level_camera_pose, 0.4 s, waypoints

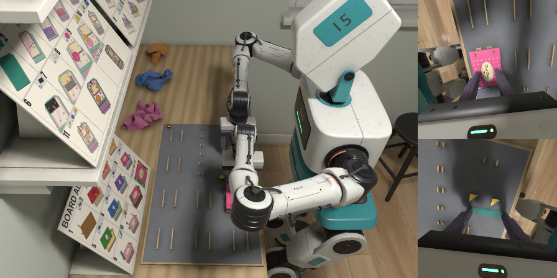R 112 1042 966, 0 100 0, 100 0 4, 87. L 112 996 752, 0 100 0, -100 0 2, 45. Base. Camera 1863, 0 71 70, 100 -1 0
R528761491500600500600500504087 L528749438500600500400500502045 B500500500

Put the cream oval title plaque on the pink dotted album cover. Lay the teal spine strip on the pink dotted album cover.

R528751481500600500600500504078 L515745426500600500404500473026
